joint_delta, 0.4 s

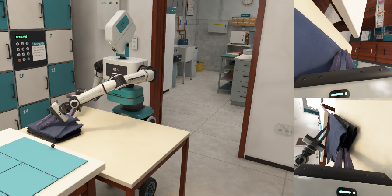R joints -12 25 -12 133 -160 50 93, 475 -146 39, 81 38 -45, -40 -20 -90, 7. L joints 90 -4 -126 45 -56 11 83, 731 -113 62, 60 -56 -57, 42 -39 82, 15. Torso joints 308. Base. Camera 1634 1294 725, -79 -54 -29, -57 82 3

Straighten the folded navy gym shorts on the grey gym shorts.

R501501500502502507501509 L499499500498500501499501 B500500500
